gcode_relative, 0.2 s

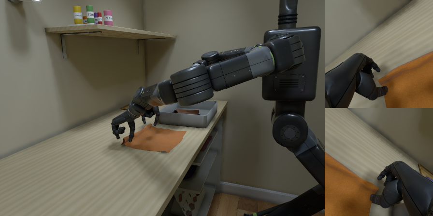R 593 10 834, 9 7 -99, 100 -1 9, 27, tips 15 18 125, 15 76 126, 6 44 74, -10 41 64, -22 39 59. L 600 246 834, 9 -7 -99, -100 -1 -9, 26, tips 15 -18 125, 15 -76 126, 6 -44 72, -10 -40 65, -21 -39 59. Base. Camera 77 1053 1191, 38 -89 -24, -92 -39 -2

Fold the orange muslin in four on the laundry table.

T1 G91 G1 X-1.5 Y0.7 Z12.0 A0.0 B2.6 C0.3 S26.5
T1 M100 (ring) 0.0 0.1 1.1
T2 G91 G1 X-1.2 Y0.0 Z11.7 A0.0 B2.6 C-0.4 S27.1
T2 M100 (middle) 0.2 0.1 1.1
T2 M100 (ring) 0.0 0.3 1.2
